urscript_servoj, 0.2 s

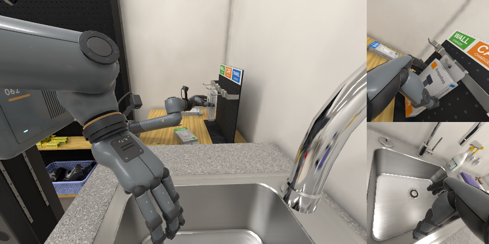R joints 110 89 -105 117 -108 75 -93, 522 -262 192, 0 0 -100, 82 -57 0, 96, tips 17 -13 122, 29 106 123, 6 107 125, -18 107 121. L joints 17 12 -3 91 -53 -57 147, 691 382 184, 98 9 -19, 9 -100 1, 71, tips 17 -4 124, 28 -91 125, 6 -92 125, -17 -92 121. Torso joints 596. Base. Camera 593 -466 440, -5 92 -40, 100 5 0
servoj([1.9261, 1.5529, -1.8263, 2.0463, -1.8787, 1.3051, -1.6168]) # right
rq_move(0) # right
set_thumb([0.017, -0.013, 0.122]) # right
set_index([0.029, 0.106, 0.123]) # right
set_middle([0.006, 0.107, 0.125]) # right
set_ring([-0.018, 0.107, 0.121]) # right
servoj([0.3020, 0.2157, -0.0507, 1.5965, -0.9223, -0.9964, 2.5592]) # left
rq_move(67) # left
set_thumb([0.017, -0.004, 0.124]) # left
set_index([0.028, -0.091, 0.125]) # left
set_middle([0.006, -0.092, 0.125]) # left
set_ring([-0.017, -0.092, 0.121]) # left
set_torso([0.596])
set_base([0.000, 0.000, 0.0000])

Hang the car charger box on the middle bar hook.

servoj([1.9266, 1.5542, -1.8262, 2.0478, -1.8786, 1.3056, -1.6167]) # right
servoj([0.3121, 0.2218, -0.0530, 1.5834, -0.9156, -0.9984, 2.5613]) # left
rq_move(106) # left
set_thumb([0.018, -0.033, 0.121]) # left
set_index([0.027, -0.075, 0.125]) # left
set_middle([0.006, -0.085, 0.124]) # left
set_ring([-0.016, -0.087, 0.121]) # left
set_base([0.000, 0.000, 0.0003])
